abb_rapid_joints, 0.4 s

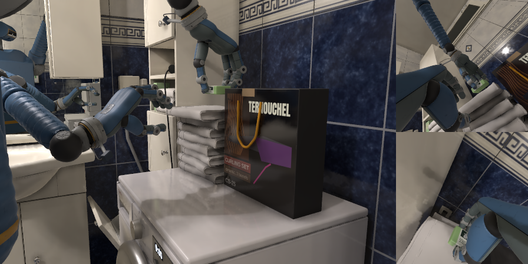R joints 145 -12 -16 97 -17 -23 58, 753 -409 1159, 1 0 -100, 70 -72 1, 53, tips 26 34 198, 37 113 200, 7 112 200, -22 114 193. L joints 72 1 63 100 -46 92 -67, 617 -265 1064, 87 -41 -27, -25 12 -96, 49, tips 26 -38 198, 37 -112 199, 7 -112 199, -22 -112 194. Torso joints 329. Camera -277 -683 1161, 94 31 -15, 31 -95 0
T_ROB_R: MoveAbsJ [144.6,-12.0,-15.6,96.8,-17.1,-23.2,58.4], vmax, fine, tool0;
T_ROB_R: g_MoveTo 53.1;
T_ROB_R: Set_thumb [26.4,33.7,197.7];
T_ROB_R: Set_index [37.2,112.9,199.5];
T_ROB_R: Set_middle [6.6,112.5,199.8];
T_ROB_R: Set_ring [-21.8,113.7,193.5];
T_ROB_L: MoveAbsJ [72.2,0.6,63.2,100.2,-46.2,91.8,-67.3], vmax, fine, tool0;
T_ROB_L: g_MoveTo 48.6;
T_ROB_L: Set_thumb [26.1,-37.6,197.6];
T_ROB_L: Set_index [36.7,-111.7,199.4];
T_ROB_L: Set_middle [7.1,-112.4,199.4];
T_ROB_L: Set_ring [-21.8,-112.4,193.6];
Set_torso [328.6];

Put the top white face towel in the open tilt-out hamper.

T_ROB_R: MoveAbsJ [145.2,-9.0,-13.5,88.0,-18.2,-32.2,56.4], vmax, fine, tool0;
T_ROB_R: g_MoveTo 38.6;
T_ROB_R: Set_thumb [26.8,46.2,195.8];
T_ROB_R: Set_index [37.1,106.1,198.3];
T_ROB_R: Set_middle [6.8,107.4,198.5];
T_ROB_R: Set_ring [-21.9,114.6,193.6];
T_ROB_L: MoveAbsJ [72.2,-4.8,65.5,89.2,-44.2,87.0,-64.5], vmax, fine, tool0;
T_ROB_L: Set_thumb [26.0,-37.6,197.6];
T_ROB_L: Set_ring [-21.8,-112.4,193.7];
